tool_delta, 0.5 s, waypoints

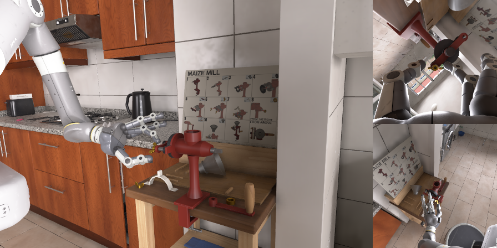R -126 224 823, 94 22 -26, 34 -75 57, 43, tips 0 -34 176, 30 111 167, 0 32 178, -30 111 168. Base. Camera 389, -1 18 98, 100 4 0

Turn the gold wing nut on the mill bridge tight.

R510485498515468498501t500500500i500515489m500500500r500513490 B500500500
